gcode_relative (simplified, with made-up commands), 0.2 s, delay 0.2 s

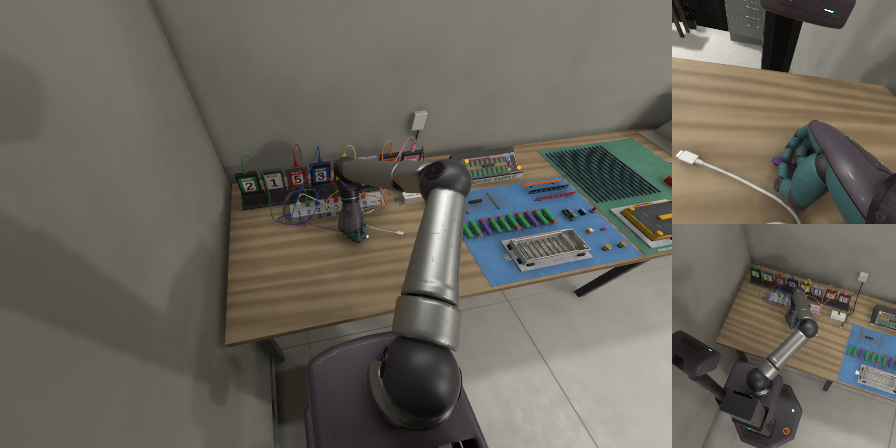R 520 -55 4, -5 -36 -93, -89 43 -12, 0, tips 18 37 107, 19 55 107, 6 43 75, -10 40 66, -22 39 60. Base. Camera 16 138 759, 60 -12 -79, -19 -98 0

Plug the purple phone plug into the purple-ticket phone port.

G91 G1 X-0.5 Y0.3 Z-0.5
M100 (thumb) -0.1 1.0 -0.5
